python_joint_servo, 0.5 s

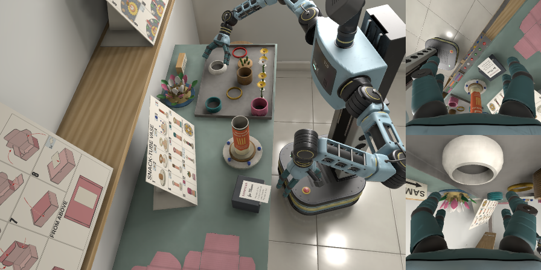R joints 62 89 -91 78 -19 51 -10, 477 -462 80, 54 60 -59, -74 67 0, 112, tips 18 -64 131, 19 64 131, -19 64 131, -19 -64 131. L joints 115 88 -88 108 -80 115 39, 369 428 297, 0 0 -100, 96 28 0, 112, tips 19 66 131, 19 -66 131, -19 -66 131, -19 66 131. Torso joints 658. Base. Camera 643 913 1362, 0 -58 -81, -97 20 -14
right.servo_j([1.081, 1.552, -1.581, 1.361, -0.331, 0.891, -0.168])
right.gripper.move(0.112)
right.move_thumb(0.018, -0.064, 0.131)
right.move_index(0.019, 0.064, 0.131)
right.move_middle(-0.019, 0.064, 0.131)
right.move_ring(-0.019, -0.064, 0.131)
left.servo_j([2.014, 1.531, -1.540, 1.891, -1.394, 2.013, 0.679])
left.gripper.move(0.112)
left.move_thumb(0.019, 0.066, 0.131)
left.move_index(0.019, -0.066, 0.131)
left.move_middle(-0.019, -0.066, 0.131)
left.move_ring(-0.019, 0.066, 0.131)
torso.move(0.658)
base.move(0.000, 0.000, 0.000)

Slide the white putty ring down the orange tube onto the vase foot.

right.servo_j([1.035, 1.501, -1.604, 1.305, -0.263, 0.876, -0.252])
